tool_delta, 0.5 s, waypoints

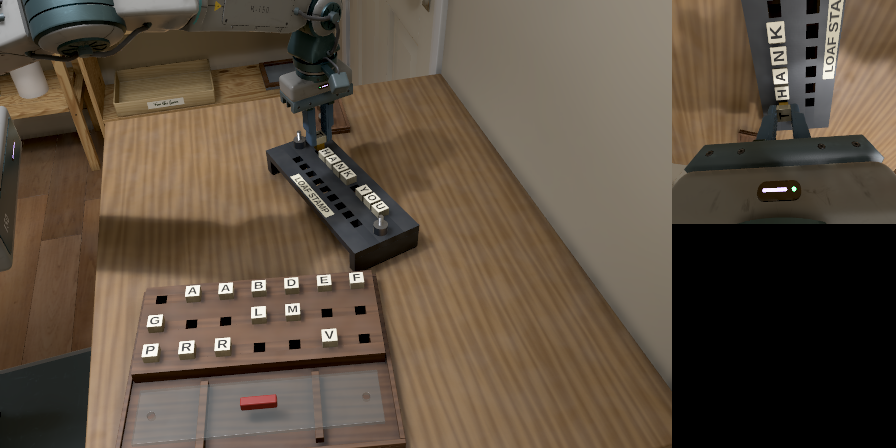R -45 615 891, 0 100 0, -86 0 -51, 19. Camera 697, -2 68 73, 100 2 0

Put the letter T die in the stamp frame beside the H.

R500500521500500500490
